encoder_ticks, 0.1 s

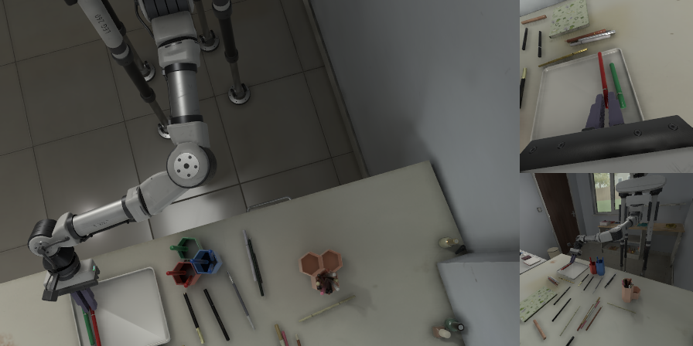R joints 12 79 99 84 146 82 -94, 720 -491 40, 71 -12 -69, -19 -98 -3, 9. Torso joints 604. Camera 832 -70 1258, -17 8 -98, 45 89 -1
2188,2952,3177,3007,3715,2983,976,9,604

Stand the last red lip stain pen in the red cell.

2173,3012,3162,3046,3661,3004,1077,0,605
